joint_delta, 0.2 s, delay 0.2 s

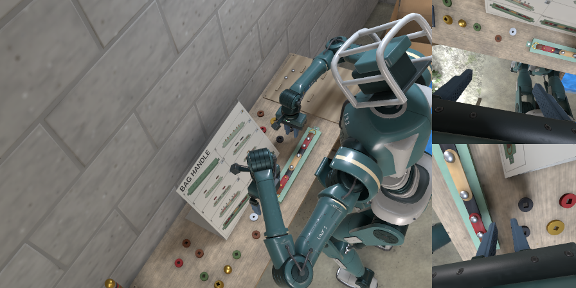R joints 68 25 -85 109 -110 92 -7, 375 -43 56, 0 1 -100, 100 0 0, 25. L joints 118 91 -84 136 -65 113 -130, 250 344 293, 0 0 -100, 0 -100 0, 110. Torso joints 360. Base. Camera -143 828 1493, 44 -39 -81, -83 -53 -19

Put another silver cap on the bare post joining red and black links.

R509631519479528469352500 L500500500500499500500500 B500500500
